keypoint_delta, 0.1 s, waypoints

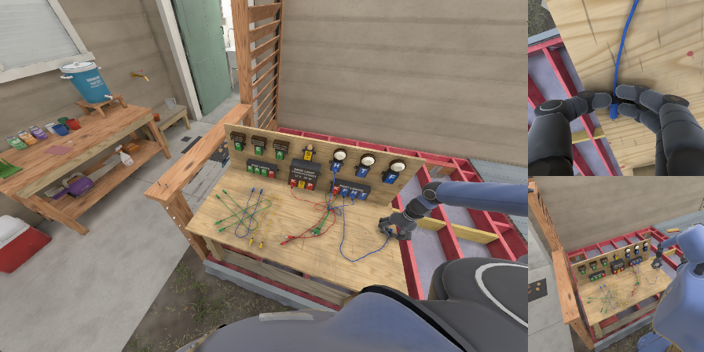R 674 910 441, -1 100 1, -78 -1 63, 7, tips 0 -18 158, 15 9 160, -15 14 160. Camera 912, 0 72 70, 100 1 0

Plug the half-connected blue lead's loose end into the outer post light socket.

R500500500497501503504501497t500500501i500495500m500500501
